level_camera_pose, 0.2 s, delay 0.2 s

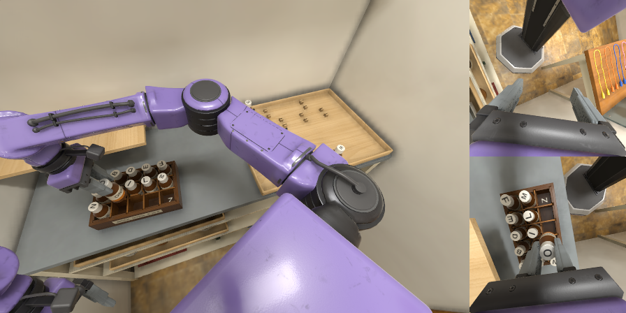R -343 452 222, 18 98 4, 27 -1 -96, 28. L -275 475 -75, 34 86 -37, -18 -32 -93, 94. Base. Head -44 55. Camera 640, 0 82 57, 100 0 0
R414613306518598504527499404028 L431619231534586463482468407094 B500500500 E500500

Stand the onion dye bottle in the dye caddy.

R408622302516599504527500404000 L431619231535586463482468407094
